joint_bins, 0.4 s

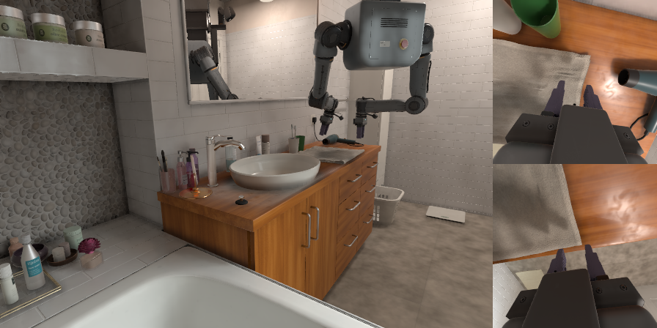R joints 0 12 -35 101 65 -101 -69, 362 -169 282, -1 0 -100, 65 -76 -1, 39. L joints 26 -3 -43 68 0 -88 81, 525 11 294, 19 17 -97, 64 -76 -1, 39. Torso joints 599. Base. Camera -1266 916 544, 95 -19 -23, -20 -98 -3

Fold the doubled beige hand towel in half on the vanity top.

118 100 158 107 120 157 103 105 159 107 140 44 126 176 121 105 128 128 128 128
